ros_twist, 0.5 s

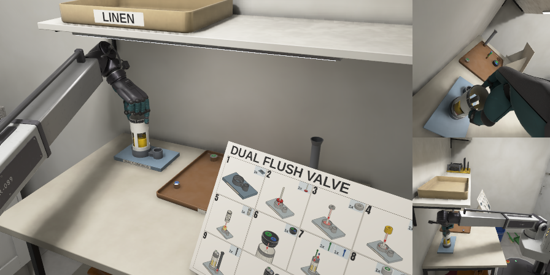R 711 395 147, 0 0 -100, 33 -94 0, 30, tips 15 11 122, 15 79 123, 7 33 70, -8 29 64, -17 31 56. Base. Camera 119 -657 661, 57 69 -44, 76 -65 -1

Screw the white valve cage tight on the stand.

twist: {linear: {x: 0.000, y: -0.001, z: 0.000}, angular: {x: 0.00, y: -0.01, z: 0.15}}
gripper: {position: 0.031}
thumb: {thumb_x: -0.005, thumb_y: -0.023, thumb_z: 0.002}
index: {index_x: -0.003, index_y: 0.033, index_z: 0.003}
middle: {middle_x: 0.000, middle_y: 0.000, middle_z: 0.000}
ring: {ring_x: 0.000, ring_y: 0.000, ring_z: 0.000}
little: {little_x: 0.000, little_y: 0.000, little_z: 0.000}
cmd_vel: {linear: {x: 0.000, y: 0.000}, angular: {z: 0.000}}
